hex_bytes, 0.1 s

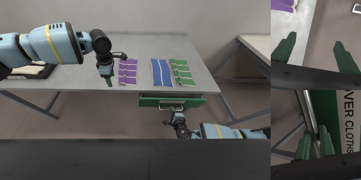R 254 618 266, 2 43 90, 1 -90 43, 14. L -134 395 347, -1 100 -1, -1 -1 -100, 69. Base. Head 0 55. Camera 1308, 0 82 57, 100 0 0

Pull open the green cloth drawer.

8007C978B800800800FEF800800800800800800606800800800800800
